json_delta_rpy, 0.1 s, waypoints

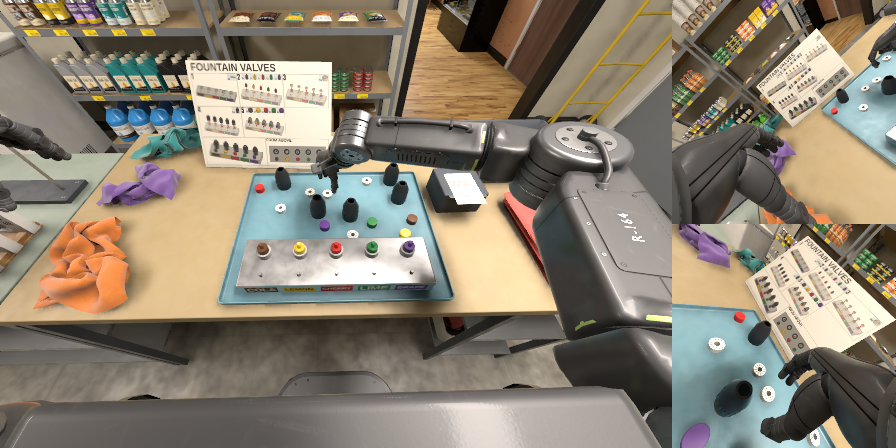R 576 8 108, -1 0 -100, 90 43 -1, 49, tips 12 9 104, 20 70 105, 6 70 105, -9 34 55, -18 33 50. L 382 402 307, 0 0 -100, -100 0 0, 81, tips 13 10 103, 18 -89 104, 3 -89 105, -11 -90 102, -24 -88 86. Base. Head -1 53. Camera 127 0 527, 60 -2 -80, -2 -100 0

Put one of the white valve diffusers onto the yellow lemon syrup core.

{"right": {"position": {"x": 48.5, "y": 4.4, "z": -14.6}, "rotation": {"roll": -0.1, "pitch": -0.4, "yaw": -2.5}, "grip": 0.60, "thumb": {"thumb_x": 0.1, "thumb_y": 0.2, "thumb_z": -0.1}, "index": {"index_x": -0.1, "index_y": -0.7, "index_z": -0.1}, "middle": {"middle_x": 0.0, "middle_y": 0.2, "middle_z": 0.0}, "ring": {"ring_x": 0.0, "ring_y": 0.3, "ring_z": 0.1}, "little": {"little_x": 0.2, "little_y": 0.0, "little_z": 0.2}}, "left": {"position": {"x": -0.1, "y": 0.0, "z": 0.0}}, "base": {"forward": 0.3, "left": 0.0, "turn_left": 0.0}, "head": {"pan": 0.5, "tilt": -0.2}}
